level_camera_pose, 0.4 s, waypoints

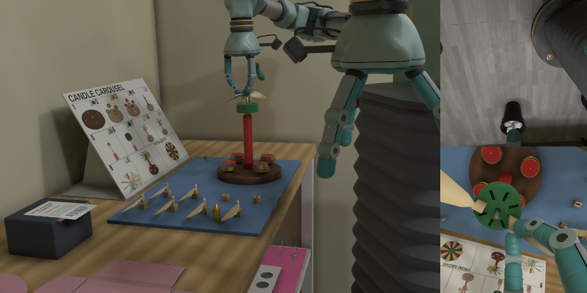R 55 142 1249, 0 100 0, -48 0 -88, 75, tips 0 -119 120, 8 4 147, -7 4 147. L 168 134 522, 0 100 0, -15 0 99, 142, tips 0 82 147, 71 -41 147, -71 -41 147. Base. Camera 389, -1 23 97, 100 4 0
R514536562500600500452500412075t500500500i500500500m500500500 L542534381500600500485500599142t500500500i500500500m500500500 B500500500

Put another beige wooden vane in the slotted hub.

R514536562500600500453500412059t500499500i493498497m506499498 L542533381500600500485500599142 B500501501
